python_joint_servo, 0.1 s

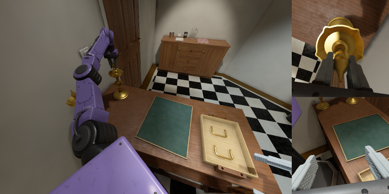R joints 145 77 41 126 -6 -71 122, 372 -141 331, -13 83 -55, 97 21 9, 94. L joints 119 75 77 37 33 133 137, 392 750 309, 0 0 -100, -71 70 0, 29. Torso joints 778. Base. Head 48 46. Camera 103 61 694, 47 51 -72, 74 -67 0
right.servo_j([2.529, 1.337, 0.717, 2.191, -0.105, -1.235, 2.138])
right.gripper.move(0.094)
left.servo_j([2.070, 1.311, 1.351, 0.651, 0.578, 2.313, 2.390])
left.gripper.move(0.029)
torso.move(0.778)
base.move(0.000, 0.000, 0.000)
head.move(0.833, 0.807)

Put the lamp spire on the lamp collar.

right.servo_j([2.529, 1.338, 0.716, 2.190, -0.105, -1.236, 2.137])
left.servo_j([2.056, 1.345, 1.358, 0.704, 0.595, 2.300, 2.422])
left.gripper.move(0.000)
